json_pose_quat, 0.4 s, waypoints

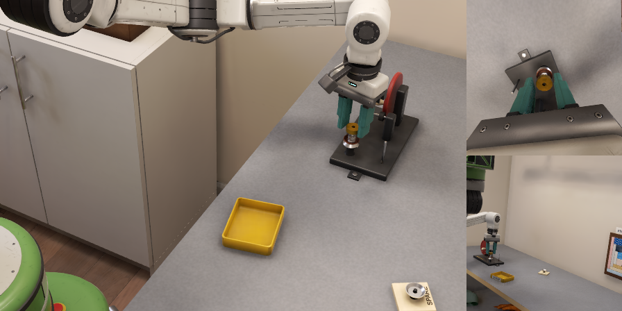R 737 348 85, 0 0 -100, -95 32 0, 35. Base. Camera 945 -782 914, -29 72 -63, 92 39 1
{"arm": {"position": [0.737, 0.348, 0.085], "rotation": [0.001, -0.585, 0.811, 0.000], "gripper": 0.035}, "base": [0.000, 0.000, 0.000]}

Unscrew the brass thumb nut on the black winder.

{"arm": {"rotation": [0.000, -0.186, 0.983, -0.001]}}
